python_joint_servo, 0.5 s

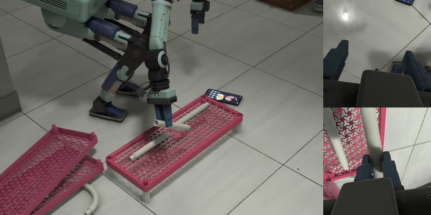R joints -20 98 -65 89 -42 -23 1, 337 -339 217, 23 -34 -91, 92 -24 32, 21. L joints 3 56 -19 104 -2 3 -13, 294 265 296, 0 0 -100, 0 -100 0, 94. Torso joints 41. Camera 756 -1550 1222, -27 76 -59, 95 32 -3
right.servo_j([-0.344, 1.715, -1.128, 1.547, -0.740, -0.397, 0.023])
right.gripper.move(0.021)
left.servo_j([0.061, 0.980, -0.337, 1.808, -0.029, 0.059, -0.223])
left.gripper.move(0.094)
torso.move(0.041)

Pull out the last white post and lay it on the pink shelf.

right.servo_j([-0.135, 1.640, -0.925, 1.317, -1.028, -0.576, 0.202])
right.gripper.move(0.000)
left.servo_j([0.061, 0.982, -0.337, 1.806, -0.029, 0.059, -0.222])
